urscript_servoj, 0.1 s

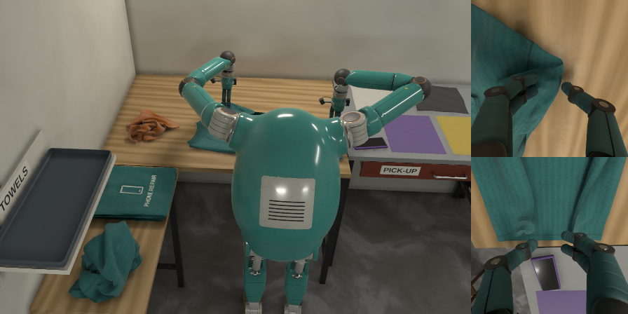R joints 113 85 -79 131 101 -82 68, 393 -221 892, -1 1 -100, 100 4 -1, 36, tips 0 -27 146, 12 26 147, -12 26 146. L joints 97 59 -61 71 -95 92 30, 625 276 839, 1 0 -100, 100 -5 1, 37, tips 0 27 145, 12 -26 147, -12 -26 147. Torso joints 387. Base. Camera -1319 87 2074, 77 6 -63, 8 -100 0
servoj([1.9728, 1.4872, -1.3875, 2.2853, 1.7636, -1.4359, 1.1896]) # right
rq_move(182) # right
set_thumb([0.000, -0.027, 0.146]) # right
set_index([0.012, 0.026, 0.147]) # right
set_middle([-0.012, 0.026, 0.146]) # right
servoj([1.6902, 1.0342, -1.0673, 1.2362, -1.6663, 1.6085, 0.5162]) # left
rq_move(181) # left
set_thumb([0.000, 0.027, 0.145]) # left
set_index([0.012, -0.026, 0.147]) # left
set_middle([-0.012, -0.026, 0.147]) # left
set_torso([0.387])
set_base([0.000, 0.000, 0.0000])

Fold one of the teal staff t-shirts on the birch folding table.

rq_move(181) # right
set_thumb([0.000, -0.027, 0.145]) # right
set_index([0.012, 0.027, 0.147]) # right
set_middle([-0.012, 0.026, 0.147]) # right
servoj([1.6981, 1.0344, -1.0658, 1.2326, -1.6637, 1.6164, 0.5145]) # left
rq_move(182) # left
